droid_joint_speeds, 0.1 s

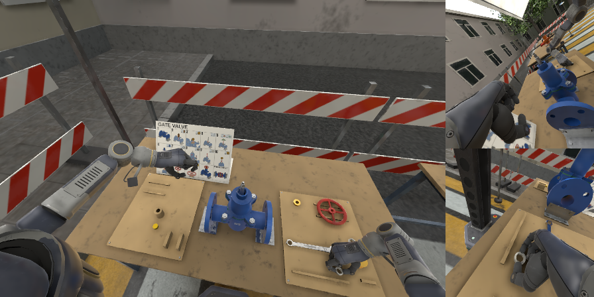R joints 64 44 -73 33 74 -95 -116, 314 -397 726, -34 0 -94, 0 100 0, 11, tips 18 28 106, 18 64 108, 7 43 70, -10 40 62, -21 40 55. L joints 75 60 -88 87 120 -60 -74, 479 201 997, 17 -42 -89, -33 83 -45, 13, tips 18 -27 107, 17 -67 107, 6 -43 74, -10 -40 66, -22 -39 59. Torso joints 651. Base. Camera 114 13 1515, 70 12 -70, 17 -99 0

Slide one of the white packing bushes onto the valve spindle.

[0.06, 0.01, 0.00, 0.11, -0.02, -0.06, 0.06, 1.00, 0.000, 0.000, 0.000, 0.000, 0.000, 0.000, 0.000, 0.000, -0.018, 0.000, 0.000, -0.014, 0.000, 0.000, 0.000, 0.00, 0.00, 0.00, 0.00, 0.00, 0.00, 0.00, 0.86, 0.000, 0.000, 0.000, 0.000, 0.000, 0.000, 0.000, 0.000, 0.000, 0.000, 0.000, 0.000, 0.000, 0.000, 0.000, 0.000, 0.000, 0.000, 0.00]
